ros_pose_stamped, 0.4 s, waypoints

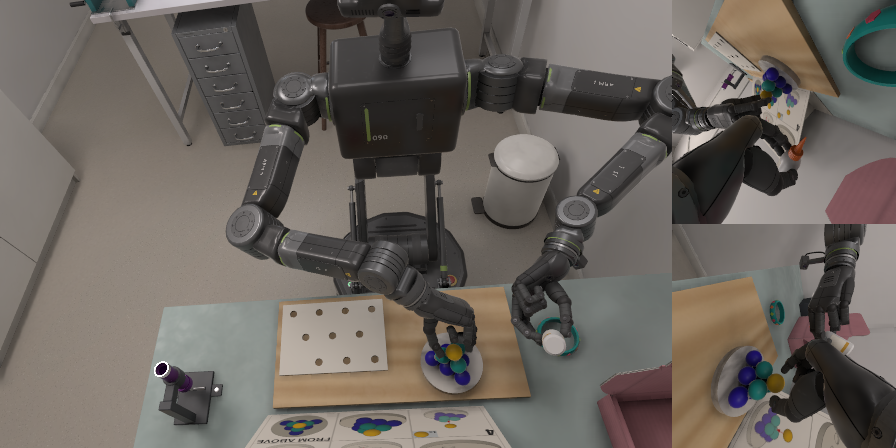R 570 77 97, 60 11 -79, -17 99 0, 23, tips 15 20 124, 15 73 125, 7 44 72, -10 40 62, -22 40 57. L 569 229 163, 99 3 10, -7 91 41, 27, tips 15 -24 124, 23 -66 126, 7 -66 125, -10 -42 59, -21 -41 54. Base. Camera 845 -33 930, -56 -12 -82, -2 99 -13
right_pose: {position: {x: 0.5701, y: 0.0768, z: 0.0974}, orientation: {x: -0.082, y: 0.942, z: 0.028, w: 0.323}}
right_gripper: {position: 0.0233}
right_thumb: {thumb_x: 0.0149, thumb_y: 0.0204, thumb_z: 0.1241}
right_index: {index_x: 0.0155, index_y: 0.0733, index_z: 0.1254}
right_middle: {middle_x: 0.0066, middle_y: 0.0439, middle_z: 0.0720}
right_ring: {ring_x: -0.0102, ring_y: 0.0404, ring_z: 0.0624}
right_little: {little_x: -0.0217, little_y: 0.0397, little_z: 0.0566}
left_pose: {position: {x: 0.5689, y: 0.2292, z: 0.1627}, orientation: {x: 0.133, y: 0.659, z: 0.167, w: 0.721}}
left_gripper: {position: 0.0268}
left_thumb: {thumb_x: 0.0150, thumb_y: -0.0241, thumb_z: 0.1244}
left_index: {index_x: 0.0233, index_y: -0.0661, index_z: 0.1258}
left_middle: {middle_x: 0.0066, middle_y: -0.0657, middle_z: 0.1250}
left_ring: {ring_x: -0.0098, ring_y: -0.0417, ring_z: 0.0590}
left_little: {little_x: -0.0214, little_y: -0.0409, little_z: 0.0536}
base: {forward: 0.0000, left: 0.0000, turn_left: 0.000}

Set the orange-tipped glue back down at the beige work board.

right_pose: {position: {x: 0.5415, y: 0.0084, z: 0.1349}, orientation: {x: -0.082, y: 0.943, z: 0.027, w: 0.323}}
right_gripper: {position: 0.0245}
right_thumb: {thumb_x: 0.0150, thumb_y: 0.0198, thumb_z: 0.1241}
right_index: {index_x: 0.0155, index_y: 0.0737, index_z: 0.1254}
right_middle: {middle_x: 0.0066, middle_y: 0.0440, middle_z: 0.0737}
right_ring: {ring_x: -0.0100, ring_y: 0.0400, ring_z: 0.0655}
right_little: {little_x: -0.0214, little_y: 0.0394, little_z: 0.0593}
left_pose: {position: {x: 0.5741, y: 0.1837, z: 0.1715}, orientation: {x: 0.055, y: 0.738, z: 0.088, w: 0.666}}
left_gripper: {position: 0.0122}
left_thumb: {thumb_x: 0.0164, thumb_y: -0.0301, thumb_z: 0.1234}
left_index: {index_x: 0.0225, index_y: -0.0610, index_z: 0.1247}
left_middle: {middle_x: 0.0066, middle_y: -0.0650, middle_z: 0.1255}
left_ring: {ring_x: -0.0099, ring_y: -0.0419, ring_z: 0.0588}
left_little: {little_x: -0.0210, little_y: -0.0401, little_z: 0.0541}
